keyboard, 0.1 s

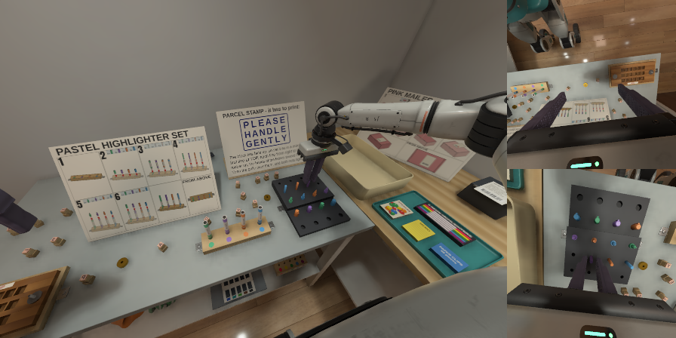R 215 462 456, 0 100 0, -95 0 -31, 22. L -398 219 107, 0 100 0, -94 0 -33, 128. Base. Head -19 42. Camera 1312, 0 67 74, 100 0 0

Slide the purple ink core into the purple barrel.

R> x22
